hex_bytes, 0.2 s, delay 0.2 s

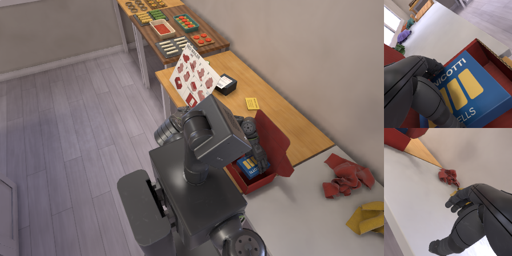R 418 949 35, 18 93 31, 50 -36 79, 60, tips 12 3 104, 18 76 106, 4 75 105, -10 76 102, -23 75 92. L 309 964 586, 2 100 -5, -50 5 86, 81, tips 13 17 100, 18 -95 101, 3 -94 103, -10 -94 100, -23 -88 86. Base. Camera 1884, 1 77 64, 100 -1 0

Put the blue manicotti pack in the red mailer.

80080080080080080042C8008008008008008008008008008008008008008008008058078E5800800800000800800800800800800800800800800800800800800800800800800
